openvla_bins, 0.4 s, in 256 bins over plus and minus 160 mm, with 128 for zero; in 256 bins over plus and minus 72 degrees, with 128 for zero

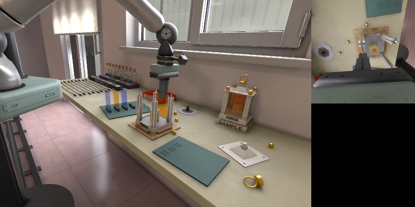R 30 -32 659, -5 94 33, -73 19 -66, 1. Base. Camera 1052, 5 -94 -33

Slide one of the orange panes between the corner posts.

128 132 129 128 128 128 7 128 128 128
